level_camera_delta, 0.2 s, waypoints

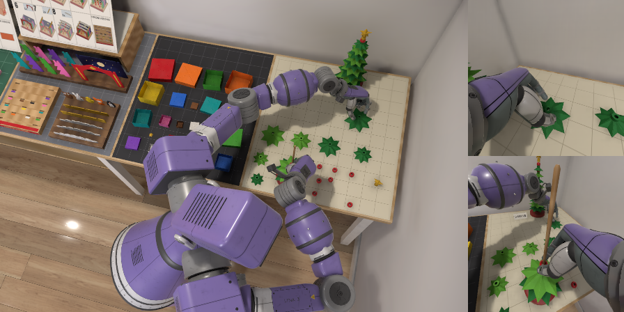R 93 1302 474, -27 89 37, 81 0 58, 5, tips 16 31 125, 16 58 126, 7 44 68, -10 41 61. L 348 1389 694, 20 89 -41, -90 0 -43, 21, tips 15 -21 124, 15 -73 125, 6 -43 74, -10 -40 66. Base. Camera 1437, -7 93 36, 100 8 0

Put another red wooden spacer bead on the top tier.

R500519500500500500495t501506499i501494498m500500501r500500500 L500501500500500500499t500500500i500500500m500500500r500500499 B500500500
